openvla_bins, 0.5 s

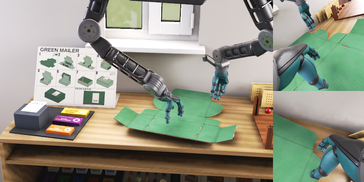R 388 25 2036, -27 96 -2, 44 14 89, 72, tips 15 4 124, 23 91 125, 6 91 125, -10 40 66. L 174 119 1897, 10 93 35, -67 32 -67, 79, tips 15 0 124, 24 -92 126, 6 -95 125, -10 -40 66. Base. Camera 867, 1 -92 -38

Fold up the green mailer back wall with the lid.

126 141 135 128 128 128 180 128 128 128 128 128 128 128 128 128 128 128 128 121 148 95 104 107 79 194 128 128 128 128 128 128 128 127 128 128 128 128 128 128 128
